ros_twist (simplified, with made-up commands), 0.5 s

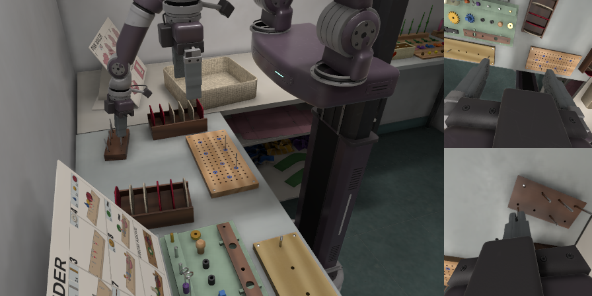R 572 -189 94, 14 6 -99, 34 -94 -1, 3. L 429 196 420, 0 0 -100, 0 -100 0, 94. Base. Camera 573 836 718, -27 -77 -58, -95 32 1

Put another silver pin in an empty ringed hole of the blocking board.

right_twist: {linear: {x: -0.149, y: 0.014, z: 0.021}, angular: {x: -0.02, y: 0.07, z: 0.00}}
right_gripper: {position: 0.000}
left_twist: {linear: {x: 0.000, y: 0.000, z: 0.000}, angular: {x: 0.00, y: 0.00, z: 0.00}}
left_gripper: {position: 0.094}
cmd_vel: {linear: {x: 0.000, y: 0.000}, angular: {z: 0.000}}
